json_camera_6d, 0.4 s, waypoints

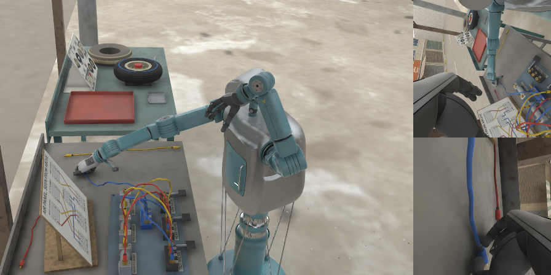R -585 172 2293, -36 44 82, -85 21 -49, 10, tips 17 29 106, 18 64 107, 7 43 74. L 34 -53 1649, -57 81 14, 39 42 -82, 96, tips 15 12 123, 21 -106 124, 4 -106 125. Base. Camera 2153, 7 -87 -49
{"right": {"position": [-0.585, 0.172, 2.293], "rotation": [0.389, 0.871, -0.300, -0.846, 0.209, -0.490], "gripper": 0.010, "thumb": [0.017, 0.029, 0.106], "index": [0.018, 0.064, 0.107], "middle": [0.007, 0.043, 0.074]}, "left": {"position": [0.034, -0.053, 1.649], "rotation": [0.724, 0.412, 0.554, 0.388, 0.420, -0.820], "gripper": 0.096, "thumb": [0.015, 0.012, 0.123], "index": [0.021, -0.106, 0.124], "middle": [0.004, -0.106, 0.125]}, "base": [0.000, 0.000, 0.000]}

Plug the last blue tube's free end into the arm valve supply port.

{"right": {"position": [-0.585, 0.175, 2.297], "rotation": [0.389, 0.871, -0.299, -0.848, 0.212, -0.486], "gripper": 0.003, "thumb": [0.018, 0.033, 0.107], "index": [0.019, 0.058, 0.108], "middle": [0.007, 0.044, 0.073]}, "left": {"position": [0.033, -0.053, 1.650], "rotation": [0.724, 0.412, 0.554, 0.388, 0.420, -0.820], "gripper": 0.096, "thumb": [0.015, 0.012, 0.123], "index": [0.021, -0.106, 0.124], "middle": [0.004, -0.106, 0.125]}, "base": [0.000, 0.000, 0.000]}
